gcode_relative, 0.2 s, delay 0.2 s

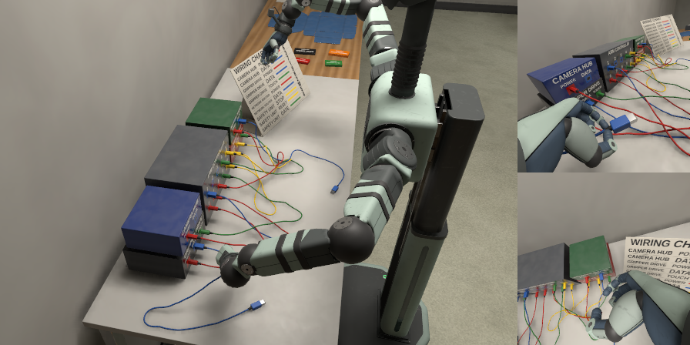R 481 -317 1157, -9 84 -53, 65 -35 -68, 14, tips 14 20 91, 14 58 91, 6 36 62, -8 34 55. L 419 358 908, -28 -50 -82, -88 47 2, 0, tips 14 -30 90, 16 -44 92, 5 -38 53, -8 -35 48. Base. Camera 194 1090 1867, 17 -74 -65, -98 -22 -1

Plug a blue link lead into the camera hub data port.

T1 G91 G1 X0.0 Y0.0 Z0.0 A0.0 B0.0 C0.0 S14.5
T2 G91 G1 X1.7 Y-3.8 Z9.1 A0.3 B-0.4 C7.9 S0.0
T2 M100 (ring) 0.0 -1.0 -0.9
